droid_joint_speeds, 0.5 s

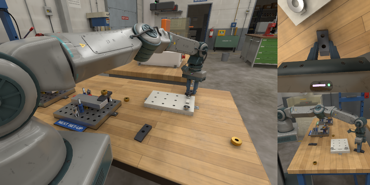R joints 25 83 -50 32 52 77 172, 638 -431 14, 0 0 -100, 66 75 0, 27. Torso joints 542. Base. Camera -71 -238 342, 89 13 -44, 13 -99 -3

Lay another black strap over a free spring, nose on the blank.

[-0.12, -0.14, -0.02, 0.26, -0.01, -0.03, -0.14, 0.84, 0.001, 0.000, 0.000, 0.000]
